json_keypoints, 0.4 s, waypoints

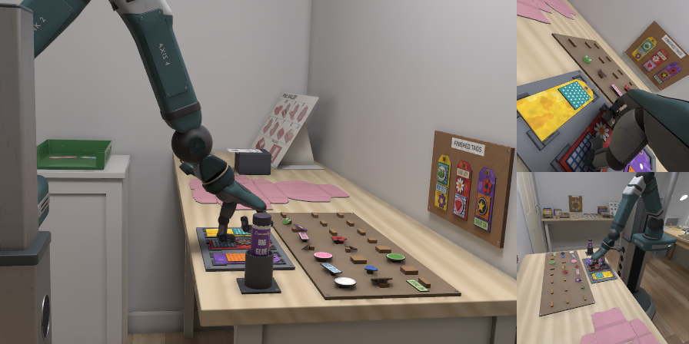R 157 -471 1, 1 0 -100, 16 -99 1, 21, tips 18 22 107, 17 71 108, 6 44 67. Base. Camera -951 -278 343, 97 -19 -17, -18 -98 4
{"arm": {"points": [155.7, -470.8, 120.9, 153.9, -451.1, 0.8, 160.3, -491.4, 1.0], "thumb": [17.5, 21.7, 106.6], "index": [16.8, 71.5, 107.5], "middle": [6.5, 43.7, 66.5]}, "base": [0.0, 0.0, 0.000]}

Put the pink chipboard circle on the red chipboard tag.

{"arm": {"points": [150.2, -477.1, 146.1, 148.1, -454.0, 26.0, 155.0, -501.0, 26.2], "thumb": [16.5, 17.7, 106.6], "index": [16.8, 77.5, 107.5], "middle": [6.5, 43.7, 72.9]}, "base": [0.1, 0.0, 0.000]}
